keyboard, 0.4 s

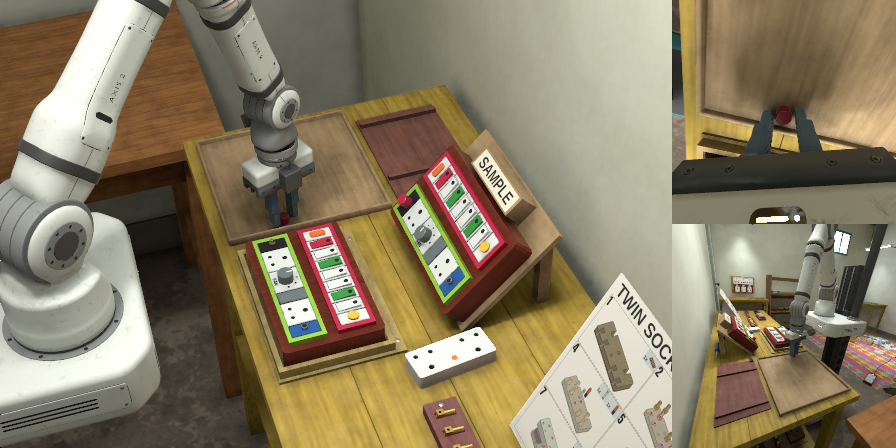R -156 1201 1428, -1 100 0, 80 0 60, 25. Base. Camera 1225, -4 65 76, 100 6 0

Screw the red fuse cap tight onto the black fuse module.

> x8
